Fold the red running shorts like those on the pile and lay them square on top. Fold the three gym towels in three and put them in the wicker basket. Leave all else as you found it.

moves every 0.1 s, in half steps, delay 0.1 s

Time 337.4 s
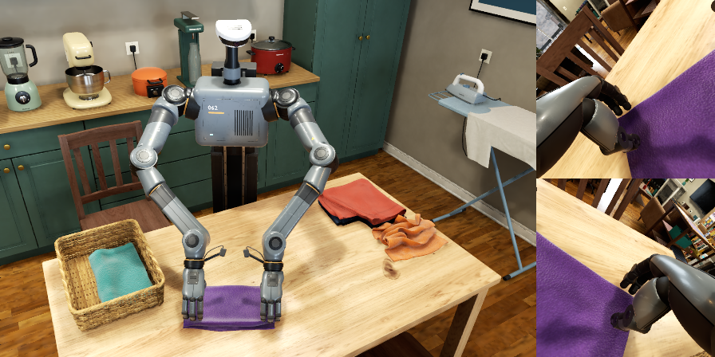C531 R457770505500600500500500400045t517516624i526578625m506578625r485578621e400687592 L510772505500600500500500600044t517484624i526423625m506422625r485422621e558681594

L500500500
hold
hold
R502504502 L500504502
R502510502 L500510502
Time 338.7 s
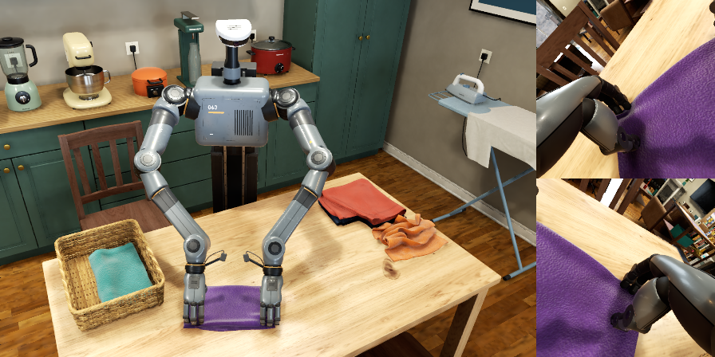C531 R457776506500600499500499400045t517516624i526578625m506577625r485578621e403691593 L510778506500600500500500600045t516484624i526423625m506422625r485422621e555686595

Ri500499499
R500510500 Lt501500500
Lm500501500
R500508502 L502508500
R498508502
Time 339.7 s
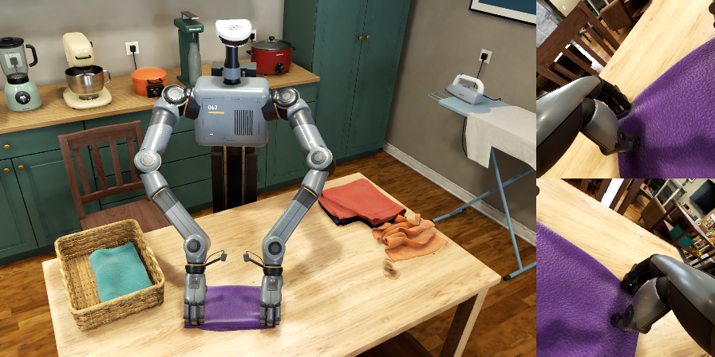C531 R457777506500600499500499400044t517516624i526577625m506577625r485578621e403691593 L510778506500600500500500600044t517484623i526423625m506423625r485422621e555685595

L500484500
L498488504
L499494508
L501498512
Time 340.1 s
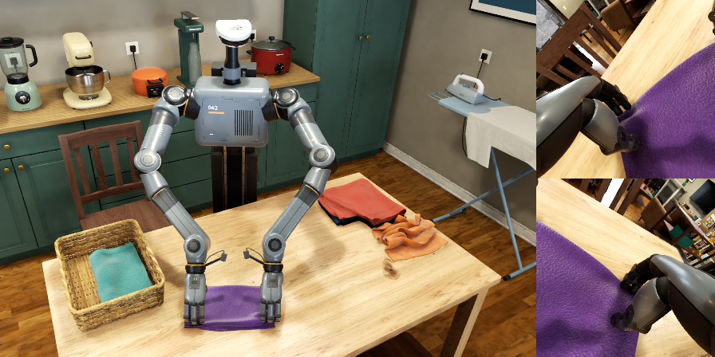C531 R457777506500600499500499400044t517516624i526577625m506577625r485578621e403691593 L510775506500600500500500600044t517484624i526423625m506423625r485422621e557683594

Rt501500500i500501501 L501502510
Rm500501500 L500508504
Ri500501500 L500514500
L498520500
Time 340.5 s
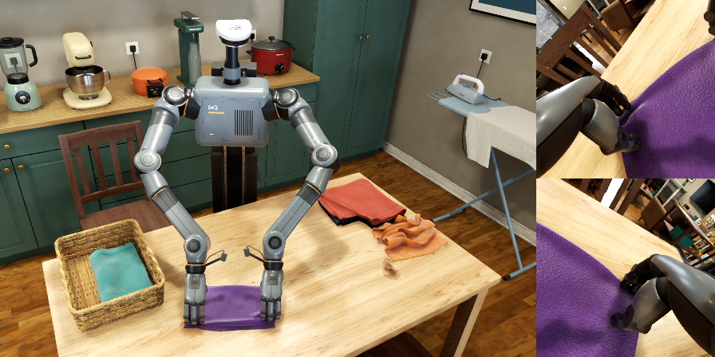C531 R457777506500600499500499400044t517516624i526577625m506577625r485578621e403691593 L510775509500600500500500600044t517484624i526423625m506423625r485422621e559683595

Ri500502500 L498524500m500499500
L500518500
hold
Ri500501500
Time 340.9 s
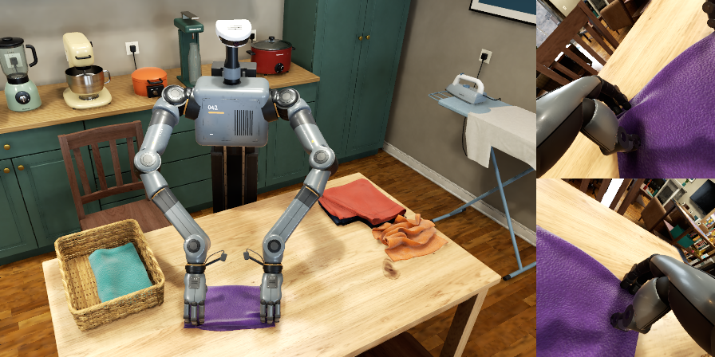C531 R457776506500600499500499400045t517516624i526577625m506578625r485578621e403691593 L510778508500600500500500600045t517484624i526423625m506422625r485422621e557685595

hold
Lt499500500
Lm500501500
Rt500501500i500499500m500499500r500499500 Lt500499500i500501500r500501500
Rt500505500i500495500m500495500r500495500 Lt500495500i500505500m500505500r500505500
hold
Rt500505500i500495500m500495500r500495500 Li500505500m500505500r500505500
Rt500504500i500495500m500495500r500495500 Lt500495500i500505500m500505500r500505500
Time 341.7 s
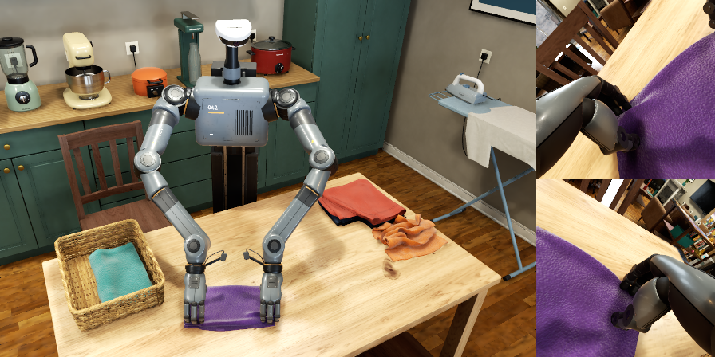C531 R457777506500600499500499400039t517519624i526573625m506574625r485574621e403692593 L510778509500600500500500600040t516482624i526426625m506425625r485426621e557685595

Rt500504500i500495500m500495500r500495500 Li500505500m500505500r500505500
Rt500505500i500495500m500495500r500495500 Lt500495500i499506500m500505500r500505500
Rt500505500i500495500m500495500r500495500 Lt501495500i499506500m500506500r500505500
Rt500506500i500495500m500495500r500494500 Lt501494500i499506500m500506500r500505500
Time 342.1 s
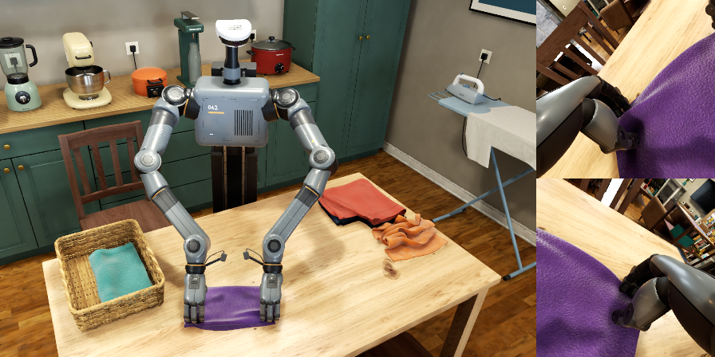C531 R457777506500600499500499400031t517522624i525568625m506570625r485569621e403692593 L510778509500600500500500600034t516481624i526430625m506430625r486432621e557685595

Rt500506500i500495500m500495500r500494500 Lt501493500i499507500m500506500r500505500
Rt500507500i499495500m500494500r501494500 Lt500498499i499507499m500506499r500505500
Rt500508500i499494500m500494500r501494500 Li499508499m500507499r500505500
Rt500508499i499494499m500494499r501494500 Li499507499m500506499r500505500
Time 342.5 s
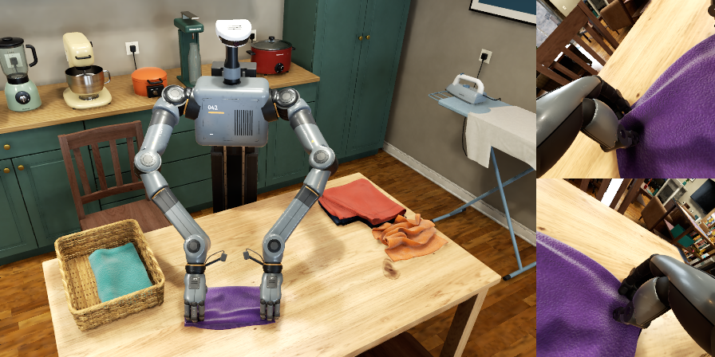C531 R457777506500600499500499400022t516526624i525563625m506565625r486562621e403692593 L509778509500600500500500600026t517479624i525437625m506436625r486438621e557685595

Rt500509499i499493499m500494499r501494499 Lt500498500i499506500m500506500r500505500
Rt501509499i499493499m500494499r501494499 Li499506500m500506500r500505500
Rm500495500r501494500 Li499507499m500506499r500505500
Rt500507499i500495500m500496500 Li499508499m500507499r500505500
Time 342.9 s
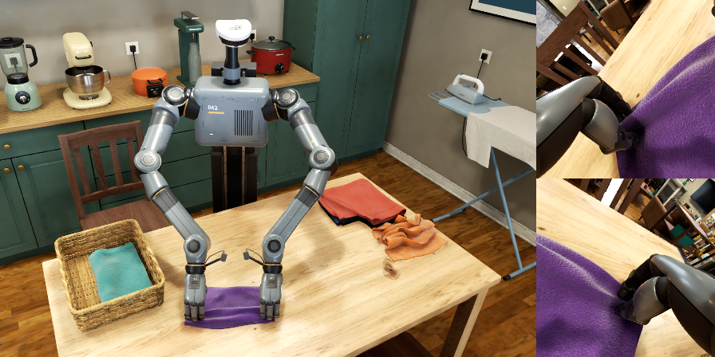C531 R457777506500600500500500400009t516532624i524557625m506559624r487556621e403691593 L509778508499600500500500600023t516480624i525441625m506441625r487443621e557685595

Rt500506499i500495500m500495500r500495500 L504508500i499508499m500507499r500505500
Rt500503500i499494500m500495500 Lt500497500i499508498m500507499r500505500
Rt501502499i499493498m500494499
R498506500m500493499 Lt501483497i499508497m500505497
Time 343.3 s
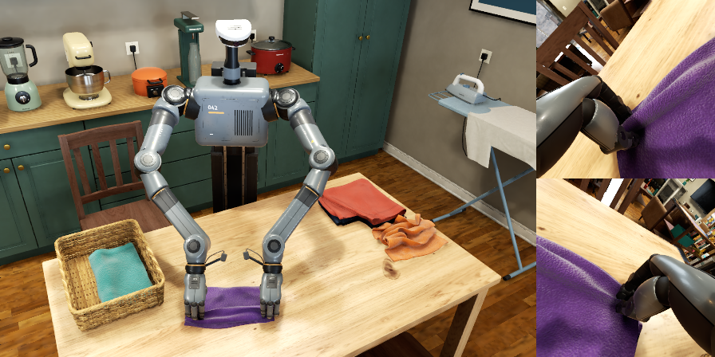C531 R457777506500600500500500400002t516535624i524553626m506555625r487549621e403691593 L509778508499600500500500600018t516481624i524448625m506446626r487450621e557685595

Rt501513496i499493498m500496498 Lt502469493i499513495m500508496
Rt503527491i499488495m500494496r500499500 Lt504459486i498519491m500511494
Rt505538483i498482491m500492494 Lt504460485m500511494
Rt506538482i498479490m500490494 Lt504461486i498520490m500512494
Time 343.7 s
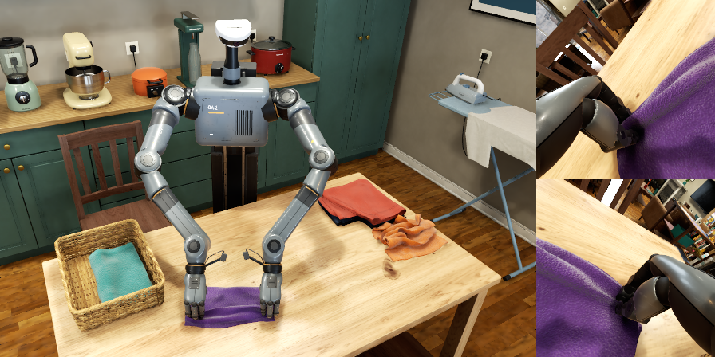C531 R457777506500600500500500400000t516535624i524550625m506552625r487548621e403692593 L509778508499600500500500600010t516477624i524451624m506448625r487451621e557685595

Lm500513494
Rm500490495 Lt505461486m500514494
Lt505461485
Lm500515493
Lt504460485
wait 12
R496500500 L504504500
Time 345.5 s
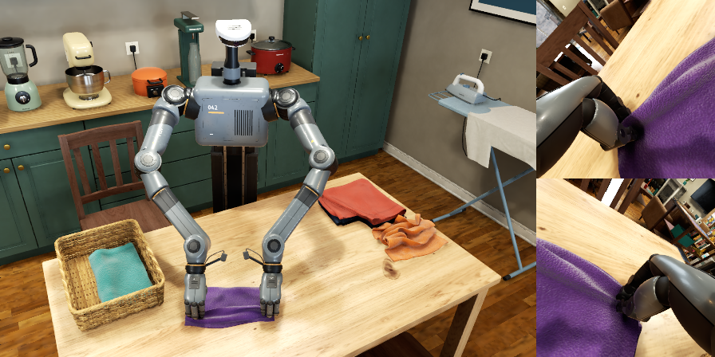C531 R457777506500600500500500400000t516537624i524551625m506552625r487548621e403692593 L509778509500600500500500600009t516475624i524451625m506448626r487452621e557685595

R496494500 L504496500
R498484500e488484495 L504488500
R498474500 L504478500
R500466502 L502468502
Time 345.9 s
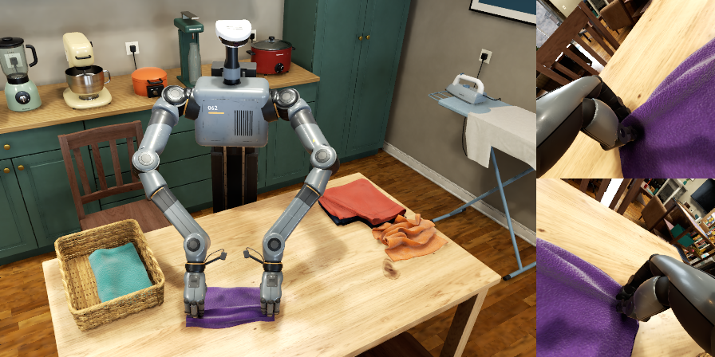C531 R457775506500600500500500400000t516537624i524551625m506552625r487547621e401690593 L510776509500600500500500600008t516474624i524450625m506448627r487452621e558684595

R499462506 L501462506
R499458506 L499458506
R499458506 L499458506e516470498
R499460506 L499458506e516468498
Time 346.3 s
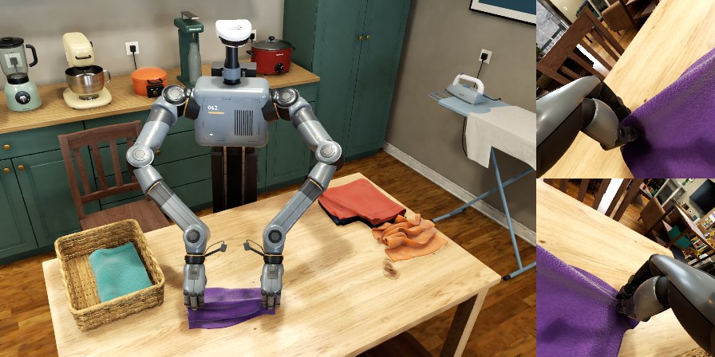C531 R457766507500600500500500400000t516537624i524551625m506552625r487547621e397686592 L510768510500600500500500600008t516474624i524450625m506448627r487452621e562680596

R501462508 L501460508e518472502
R499466508 L501466510e516480503
R499470508 L499470508e512480501
R499478506 L499478506
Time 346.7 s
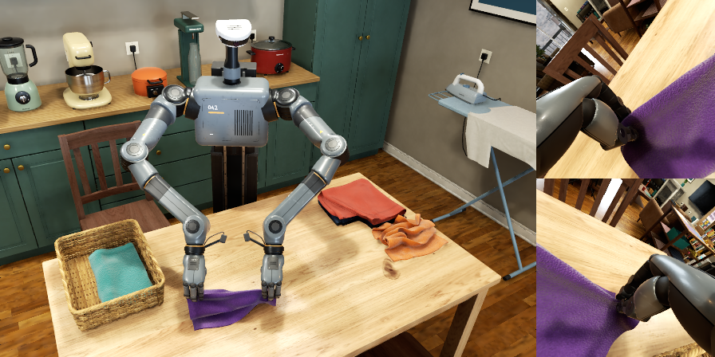C531 R457758509500600500500500400000t516537624i524551625m506552625r487547621e393682592 L510760511500600500500500600008t517474624i524450625m506448627r487452621e566674596

R500486504 L500486504
R500492502 L502492502
hold
hold
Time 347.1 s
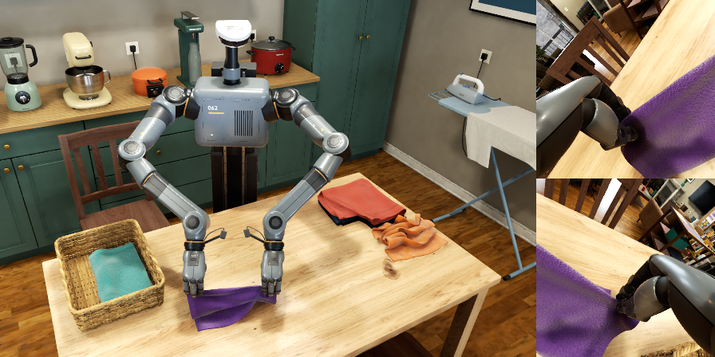C531 R457756509500600500500500400000t516537624i524551625m506552625r487547621e391680592 L510758512500600500500500600008t517474624i524450625m506448627r487452621e568671596

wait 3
R500504498 L500502498
R502506498 L502506496
R504510496 L504510496
R505514494 L505514494
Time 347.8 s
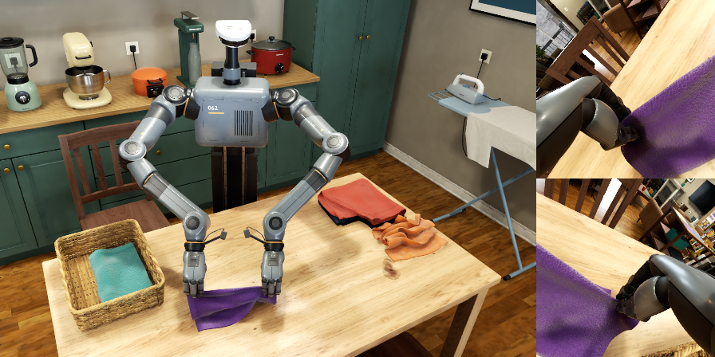C531 R457756509500600500500500400000t516537624i524551625m506552625r487547621e392681592 L510758512500600500500500600008t517474624i524450625m506448627r487452621e567672596

R505518492 L507518493
R507522493 L509522493
R507522491e520506496 L509524493
R507522493 L507522493
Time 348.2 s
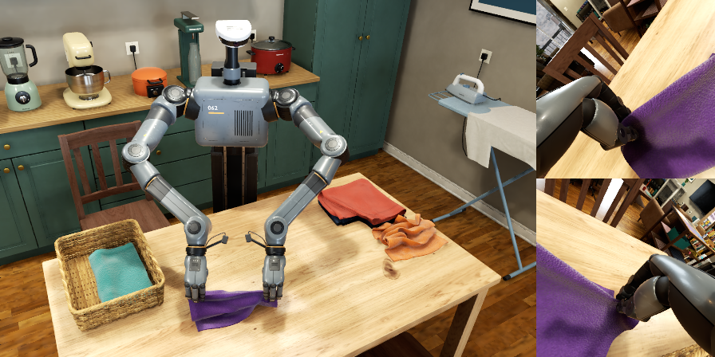C531 R458760508500600500500500400000t516537624i524551625m506552625r487547621e395683591 L511762510500600500500500600008t517474624i524450625m506448627r487452621e566674596

R507522493 L509522491
R507524493 L509524493
R507522493 L507524495
R509522495 L509522493
